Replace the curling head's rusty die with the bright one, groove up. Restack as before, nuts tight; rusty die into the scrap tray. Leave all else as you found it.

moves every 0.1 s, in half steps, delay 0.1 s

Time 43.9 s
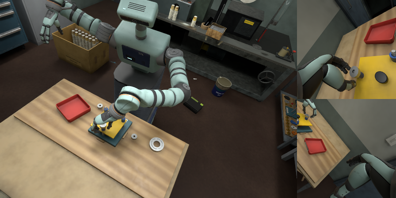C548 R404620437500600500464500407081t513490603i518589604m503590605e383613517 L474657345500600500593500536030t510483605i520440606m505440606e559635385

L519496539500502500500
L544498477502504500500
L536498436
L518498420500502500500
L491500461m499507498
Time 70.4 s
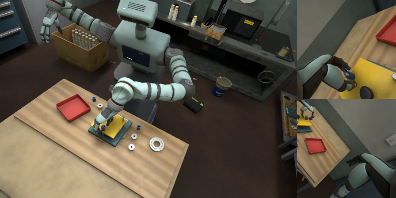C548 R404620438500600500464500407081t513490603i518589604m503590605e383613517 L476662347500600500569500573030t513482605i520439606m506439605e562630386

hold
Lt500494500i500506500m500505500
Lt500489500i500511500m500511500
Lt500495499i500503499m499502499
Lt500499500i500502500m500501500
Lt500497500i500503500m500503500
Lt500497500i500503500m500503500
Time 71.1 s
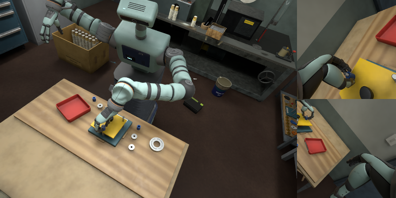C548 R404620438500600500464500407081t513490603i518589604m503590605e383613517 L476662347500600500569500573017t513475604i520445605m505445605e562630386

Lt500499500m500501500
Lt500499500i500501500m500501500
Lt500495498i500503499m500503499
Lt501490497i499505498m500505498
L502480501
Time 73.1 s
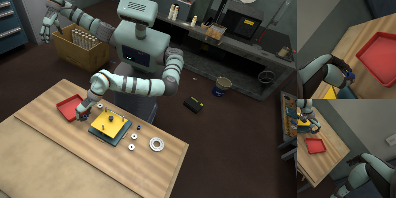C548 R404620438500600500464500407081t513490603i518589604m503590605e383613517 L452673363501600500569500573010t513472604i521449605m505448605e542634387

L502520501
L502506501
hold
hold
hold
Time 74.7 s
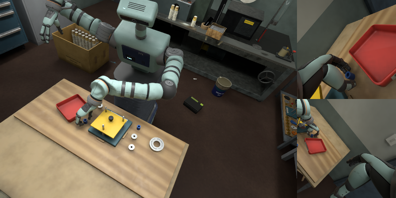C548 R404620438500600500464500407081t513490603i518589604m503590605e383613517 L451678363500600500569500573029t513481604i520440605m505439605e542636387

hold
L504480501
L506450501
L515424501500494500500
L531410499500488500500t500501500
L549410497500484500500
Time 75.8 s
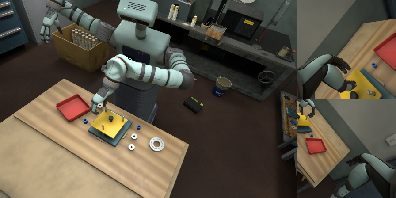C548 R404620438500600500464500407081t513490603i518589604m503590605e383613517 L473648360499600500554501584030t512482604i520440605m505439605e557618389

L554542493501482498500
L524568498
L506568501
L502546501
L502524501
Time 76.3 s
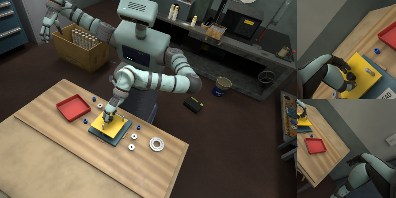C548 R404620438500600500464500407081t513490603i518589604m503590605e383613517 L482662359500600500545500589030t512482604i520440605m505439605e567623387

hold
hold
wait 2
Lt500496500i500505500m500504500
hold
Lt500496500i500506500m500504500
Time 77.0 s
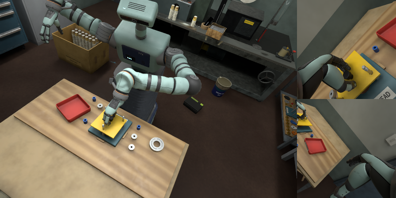C548 R404620438500600500464500407081t513490603i518589604m503590605e383613517 L482663359500600500545500589026t513481604i521442605m505441605e567624387

Lt500496501i499506500m500504501
Li499506500m500504501
Lt500496500i500506500m500505500
Lt500494500i500506500m500506500
Lt500494500i500501500m500506500
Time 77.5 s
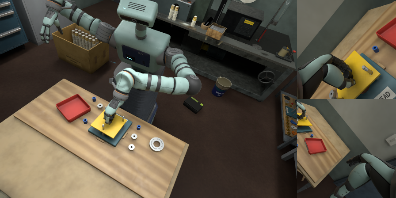C548 R404620438500600500464500407081t513490603i518589604m503590605e383613517 L482663359500600500545500589014t513475605i520450606m505448605e567624387

Lt500499500m500505500
Lt500496499i500504499m500501499
Lt501492497i499507498m500503498
Lt501487496i499509497m500505497
L503488503t501487496
L502472501i498507498
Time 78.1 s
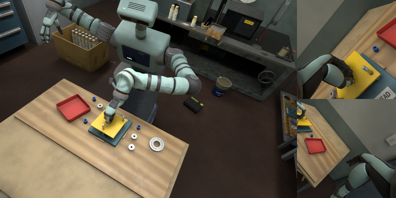C548 R404620438500600500464500407081t513490603i518589604m503590605e383613517 L482663359500600500545500589009t513473605i521452605m505451605e567624387

L502458501t501487496m500506497
L503452503i498507498
L503452503
L500452502i498508497
L507452496
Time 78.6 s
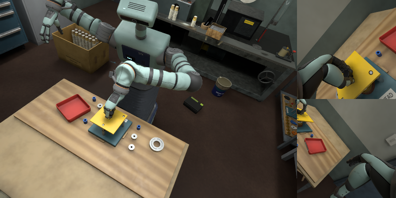C548 R404620438500600500464500407081t513490603i518589604m503590605e383613517 L482653359500600500545499589008t513472604i521452606m506450605e567620388

L517452486
L538462468
L561476446
L578492430
L583508425
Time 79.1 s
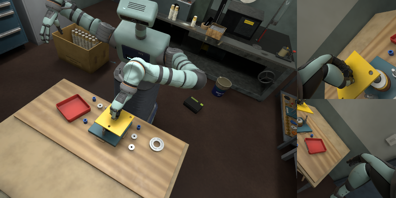C548 R404620438500600500464500407081t513490603i518589604m503590605e383613517 L491645350500600501545499589008t513473604i520452606m506451605e571617390

L579520428e540522503
L578528430
L577532433
L573542433
L567552437
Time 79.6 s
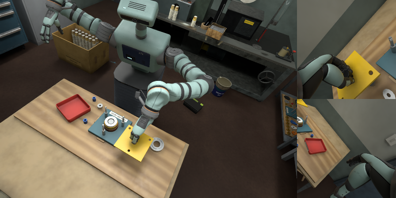C548 R404620438500600500463500407081t513490603i518589604m503590605e383613517 L512652329500600501545499589008t513473604i520452606m506451605e583624391

L562562442
L553568455
L540576468
L524568482
L509546494
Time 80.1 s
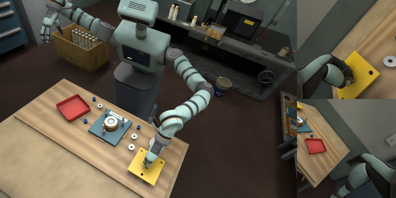C548 R404620438500600500464500407081t513490603i518589604m503590605e383613517 L526672316500600501545499589008t513472604i520452606m506451605e588634390

L500524502
L499506504498500500500
hold
hold
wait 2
L500498502t502490497i499505498m499505498
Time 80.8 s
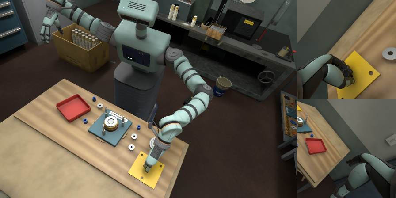C548 R404620438500600500464500407081t513490603i518589604m503590605e383613517 L527678315500600500545500589008t513473605i520452606m506451605e588638390

Lt501497499i500502499m500502499
Lt500501500i500499500m500499500
Lt500501500i500499500m500498500
Lt500502500i500498500m500498500
Lt500502500i500497500m500498500
Lt500506500i500492500m500495500
Lt500513500i500485500m500489500
Lt500520499i499478499m500485500
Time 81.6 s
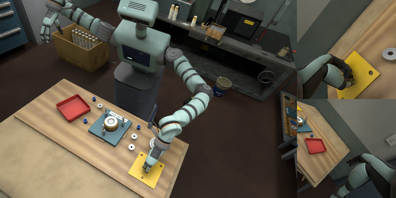C548 R404620438500600500464500407081t513490603i518589604m503590605e383613517 L527678315500600500545500589022t513479604i521444605m506444605e588638390

Lt500525498i498474497m500483500
Lt500523498i497472496m500481500
Lt500515500i500484500m499478499
Lt500505501i501496502m499480499
Lt500499501m499485498
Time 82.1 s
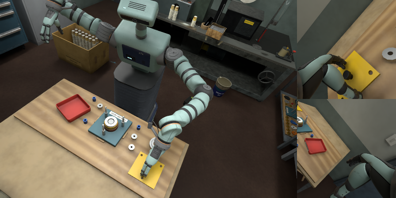C548 R404620438500600500464500407081t513490603i518589604m503590605e383613517 L527678315500600500545500589080t513508604i519412604m505414605e588638390

L501492504i501504501m500498500
L501464504m500505501
L499434504500502500500i500501500m501507501
L489414513500510500500
L475408526500518500500
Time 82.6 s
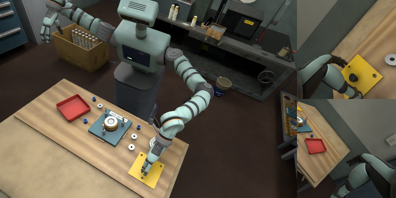C548 R404620438500600500464500407081t513490603i518589604m503590605e383613517 L526666316500600500548500588077t513505604i520416605m506415605e587633390

L461416542500520500500m500501500
L447430554500520500500e484468500
L439444562500520500500
L434454567500518500500
L430464570500518500500
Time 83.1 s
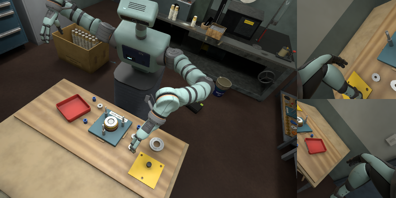C548 R404620438500600500464500407081t513490603i518589604m503590605e383613517 L511649331500600499563500577076t513505604i520416605m506416605e584625390

L428472570502518501500
L429482572502518501500
L429492572500520500500
L428508570500520500500
L432526568500522502500
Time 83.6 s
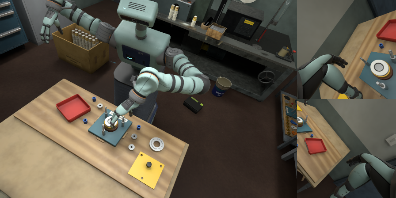C548 R404620438500600500464500407081t513490603i518589604m503590605e383613517 L493645348500600499575500566076t513505604i520416605m506416605e578623389

L445552556500524502500
L464574539500524500500
L482584521502516500500
L496580507
L502558501500500502500
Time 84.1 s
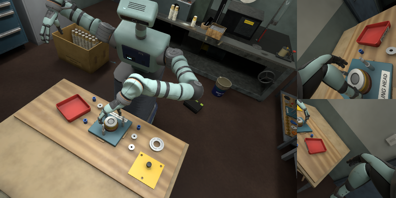C548 R404620438500600500464500407081t513490603i518589604m503590605e383613517 L481666359500600500586500552076t513505604i520416605m506416605e573634386

L504534501
L502514501
Le498498500
hold
hold
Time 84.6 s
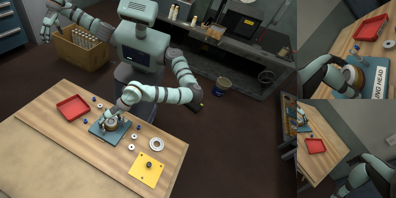C548 R404620438500600500463500407081t513490603i518589604m503590605e383613517 L481671359500600500585500552076t513505604i520416605m506416605e574635386

Lt500497500i500503500m500503500
Lt500492500i500509500m500509500
Lt500494500i500503500m500501500
Lt500493500i500503500m500503500
Lt500499500i500502500m500503500
Lt500495500i500505500m500505500
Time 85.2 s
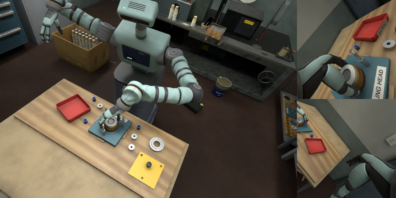C548 R404620438500600500464500407081t513490603i518589604m503590605e383613517 L481671359500600500585500552062t513498605i520423605m506422605e574635386

Lt499500500i500505500m500505500
Lt500496500i500501500m500502500
Lt500488500i500504500m500504500
Lt501479499i499508500m500508499
L502494501t501479498m500509499
L502480501t501478498i499511500m500511499
L502462501
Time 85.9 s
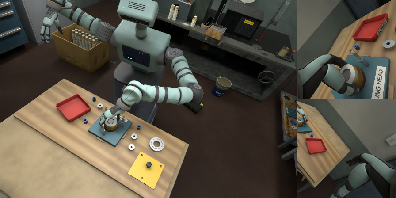C548 R404620438500600500464500407081t513490603i518589604m503590605e383613517 L482670359500600500585500552055t514494605i520427605m505426605e574635386

L500452502t500479497
L500450502
L503442497
L505436488500498500500
L512432464500494500500t500481498i499509499m500510498
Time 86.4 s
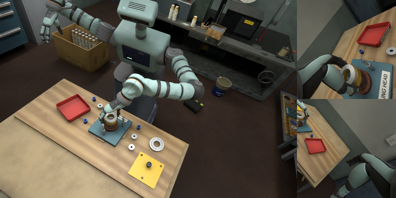C548 R404620438500600500464500407081t513490603i518589604m503590605e383613517 L482657358500600500585500552054t513494605i520427606m505426606e572628387

L520434438500494500500t500483499i499508500m500508499
L527462415500494500500t500486499i499507500m500507499
L530498402498494500500t500488499i500505500m500506499
L530530402498494500500i500506500
L528550409498494500500t501485499i499507500m500508499
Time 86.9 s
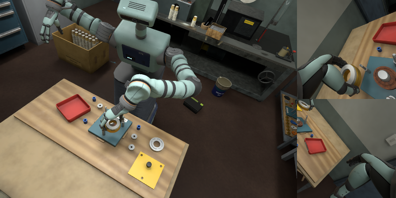C548 R404620438500600500463500407081t513490603i518589604m503590605e383613517 L487649340500600501583500556055t513494604i520427606m505426605e568627387

L524564420498494500500
L521578433498494499500
L518586453498494499500
L512586471
L507566486498496500500
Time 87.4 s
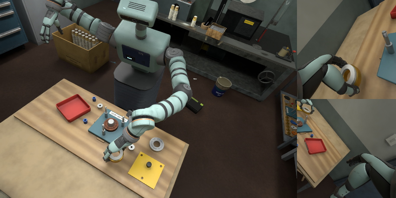C548 R404620438500600500464500407081t513490603i518589604m503590605e383613517 L493670318500600501579499561055t513494604i520427606m505426605e560640385

L504540499
L501514504498500500500t501484499
hold
L503498503
hold
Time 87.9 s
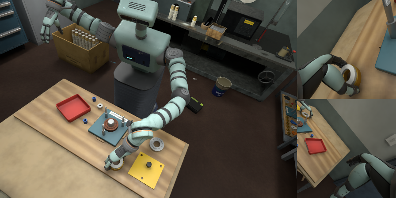C548 R404620438500600500464500407081t513490603i518589604m503590605e383613517 L493679317500600500579500561055t513494604i520427606m505426605e561643385

Lt501488500i500506500m500506499
Lt500496500i500502500m500502500
Lt500501500i500499500m500499500
Lt500501500i500498500m500499500
Lt500502500i500498500m500498500
Lt500502500i500498500m500497500
Lt500506500i500495500m500494500
Lt500510500i500491500m500490500
Li500491500m500493500
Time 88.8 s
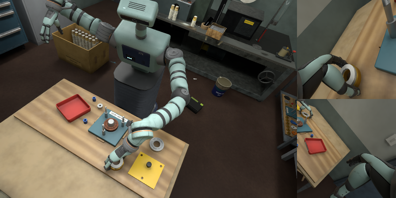C548 R404620438500600500464500407081t513490603i518589604m503590605e383613517 L493679317500600500579500562063t513498605i520423606m505422605e561643385

hold
L501492504
L501466504
L501436504
L499416515500502500500e490456502
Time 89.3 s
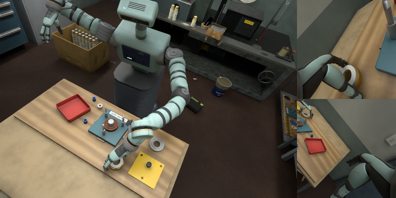C548 R404620438500600500464500407081t513490603i518589604m503590605e383613517 L493674317500600500579500562080t513507604i520414605m506415605e560640385

L495408530500504500500e499450502
L491412549500504500500
L487422565500504500500
L483434576500506500500
L479448585502506500500
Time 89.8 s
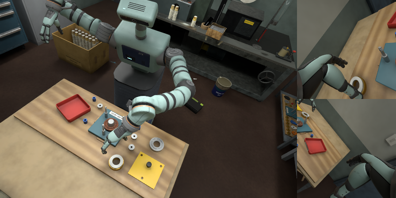C548 R404620438500600500464500407081t513490603i518589604m503590605e383613517 L490652329500600499581500559080t513507604i520414605m506415605e565628386

L477462594502506500500
L477480596502506500500
L479510591500506500500
L480540581500506502500
L487570557502506501500
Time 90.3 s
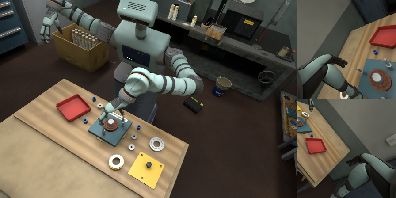C548 R404620438500600500464500407081t513490603i518589604m503590605e383613517 L484648353500600499584500554080t513507604i520414605m506415605e572626387

L493588532
L497590515502502500500
L501580506
L502558501
L502534501
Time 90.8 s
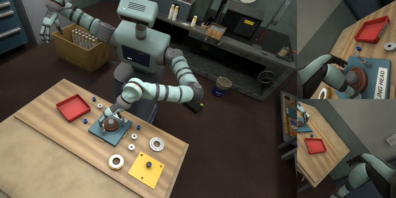C548 R404620438500600500464500407081t513490603i518589604m503590605e383613517 L482671359501600500585500552080t513507604i520414605m506415605e574636386

L502514501
hold
hold
Lt500497500i500501500m500502500
Lt500491500i500507500m500508500
Lt500495500i500510500m500510500
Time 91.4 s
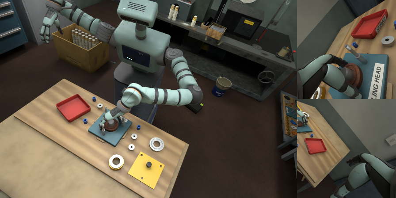C548 R404620438500600500464500407081t513490603i518589604m503590605e383613517 L482674359500600500585500552077t513505605i520416606m506416605e574638386

Lt500496500i500505500m500505500
Lt500496500i500503500m500504500
Lt500497500i500499500m500501500
Lt500490500i499503500m500505499
Lt501482500i499508500m500509499
L502494501t501479500i499510501m500511499
L500480502t501478499i499511500m500512499
L500464502
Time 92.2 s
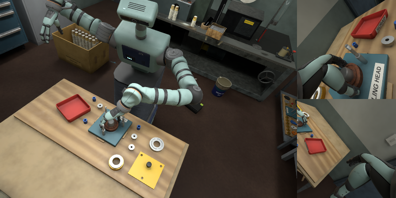C548 R404620438500600500464500407081t513490603i518589604m503590605e383613517 L482674359500600500585500552061t513497605i520423606m505423605e574638386

L503456503m500512499
L503454503
L502454501
L500456502
L497454505500504500500
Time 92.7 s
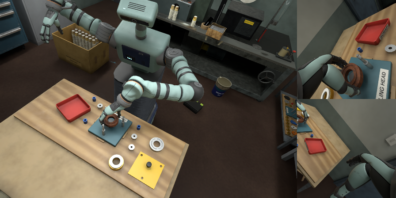C548 R404620438500600500464500407081t513490603i518589604m503590605e383613517 L482662359500600500585500552060t513497605i520424606m505424605e573631387

L490450509500506500500
L471442515500510500500
L448438525500516502500
L428458534500518502500
L415484539498516500500
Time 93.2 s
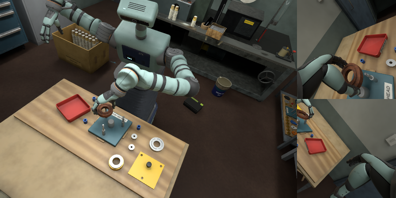C548 R404620438500600500463500407081t513490603i518589604m503590605e383613517 L473649363500600501590500544060t513497605i520424606m505424605e566626387

L409504540498516500500
L409516540500514500500
L415530539500514502500
L419538538499514502500e425522514
L422546537499514502500e430528517
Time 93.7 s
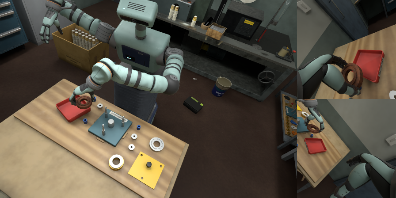C548 R404620438500600500463500407081t513490603i518589604m503590605e383613517 L446656374501600500596499529060t513497605i520424606m505424605e539629389

L432552533499516502500e434536518
L450552524500516502500
L471542515500512502500
L490522509499508502500
L501504504
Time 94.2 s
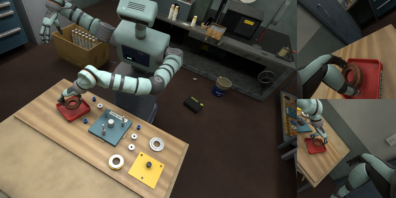C548 R404620438500600500463500407081t513490603i518589604m503590605e383613517 L433668380500600500599500517060t513497605i520424606m505424605e529636392

hold
hold
L503518503
L501540506
L501540506
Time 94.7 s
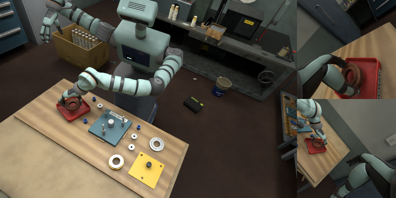C548 R404620438500600500463500407081t513490603i518589604m503590605e383613517 L433673380500600500599500517060t513497605i520424606m505424605e529639392

L503528503t500479498i500510500
L505514503
hold
hold
hold
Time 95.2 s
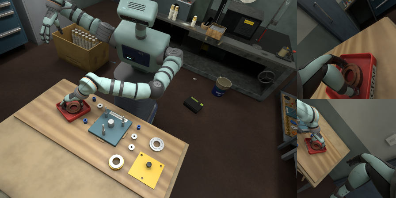C548 R404620438500600500464500407081t513490603i518589604m503590605e383613517 L433678381500600500599500517060t512497605i521424606m505424605e529642392

L502498500t500485500i499507500m500508499
Lt500495500i500502500m500503500
Lt500501500i500499500m500499500
Lt500501500i500499500m500499500
Lt500501500i500498500m500498500
Lt500502500i500497500m500498500
Lt500506500i500494500m500494500
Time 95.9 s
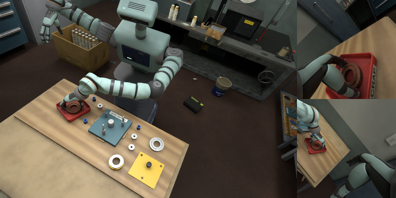C548 R404620438500600500464500407081t513490603i518589604m503590605e383613517 L433678380500600500599500517065t512500604i521422605m506422605e529642392

Lt501507500i500493500m500493500
Li499496500
hold
L504490501i499500500
L504464501
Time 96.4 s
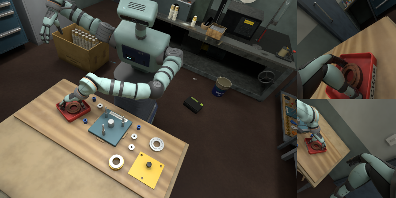C548 R404620438500600500464500407081t513490603i518589604m503590605e383613517 L433677380500600500599500517079t513507604i520415605m506415605e529642392

L504432501500498500500
L516412498500492500500
L533406492500488500500
L559424482500484500500
L582446472500480500500
